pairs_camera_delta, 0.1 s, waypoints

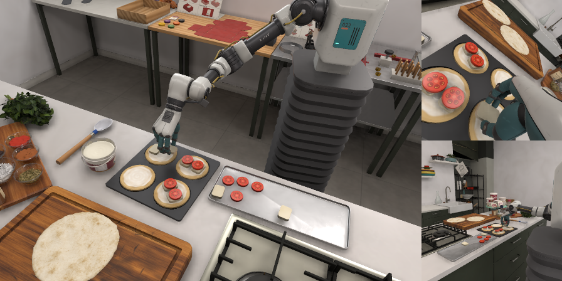R -145 24 1047, -6 76 64, -43 56 -71, 29, tips 14 25 124, 23 69 126, 7 69 125, -10 41 61, -21 40 55. Base. Camera 758, 6 -76 -64

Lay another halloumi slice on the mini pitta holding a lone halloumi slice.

position x=-12 y=+13 z=+16 rotation rx=+0.0 ry=+0.4 rz=+0.4 grip=-15 thumb thumb_x=+0 thumb_y=+4 thumb_z=-1 index index_x=+0 index_y=-1 index_z=-1 middle middle_x=+0 middle_y=-1 middle_z=+0 ring ring_x=+0 ring_y=-1 ring_z=+1 little little_x=+0 little_y=+0 little_z=+0 | base forward=+0 left=+0 turn_left=+0.0
